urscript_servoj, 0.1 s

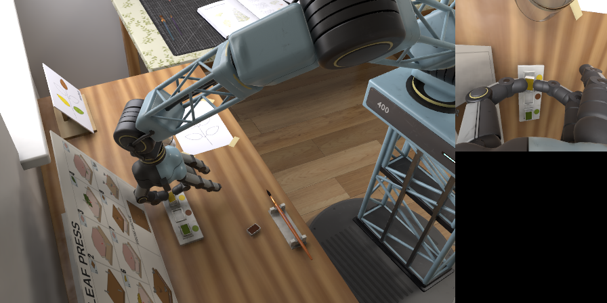R joints -13 58 -43 99 -144 -50 -35, 661 -220 32, -21 -8 -97, -97 17 20, 9, tips 0 -19 158, 30 100 174, 0 13 159, -30 106 171. Torso joints 523. Camera 925 460 910, -37 -60 -71, -85 52 1
servoj([-0.2321, 1.0066, -0.7468, 1.7247, -2.5127, -0.8762, -0.6124])
rq_move(240)
set_thumb([0.000, -0.019, 0.158])
set_index([0.030, 0.100, 0.174])
set_middle([0.000, 0.013, 0.159])
set_ring([-0.030, 0.106, 0.171])
set_torso([0.523])

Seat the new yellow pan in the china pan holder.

servoj([-0.2324, 1.0064, -0.7471, 1.7252, -2.5119, -0.8759, -0.6114])
rq_move(255)
set_thumb([0.000, -0.017, 0.157])
set_middle([0.000, 0.009, 0.157])
set_ring([-0.030, 0.111, 0.168])
